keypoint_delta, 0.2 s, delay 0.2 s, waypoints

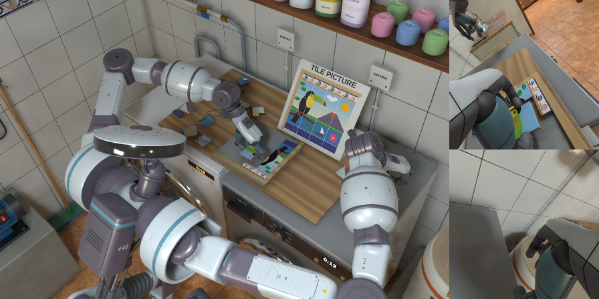R 434 1165 894, 1 100 0, 99 -1 12, 37, tips 23 18 142, 23 97 143, 9 54 93. L -4 1259 1152, 1 100 0, -76 1 65, 31, tips 23 -23 136, 24 -92 137, 8 -56 78. Base. Camera 1314, -6 73 68, 100 8 0

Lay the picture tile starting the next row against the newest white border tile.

R501500500494501501503501500t500500500i500500500m500500499 L501516501512501489489501509t500493499i501507498m500500500 B500500500
